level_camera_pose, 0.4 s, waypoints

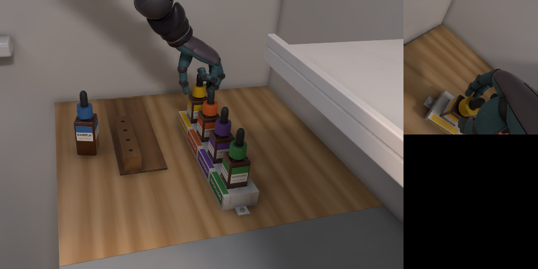R 19 419 868, -1 100 -2, 93 2 35, 38, tips 15 20 124, 24 74 125, 6 73 125, -10 40 65, -22 40 59. Base. Camera 534, 4 53 85, 100 -7 0
R505605467499600498593502535038t500500500i500500500m500500500r500500500l500500500 B500500500

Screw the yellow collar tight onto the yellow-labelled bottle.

R505604467500600500549500587039i500500501l501499501
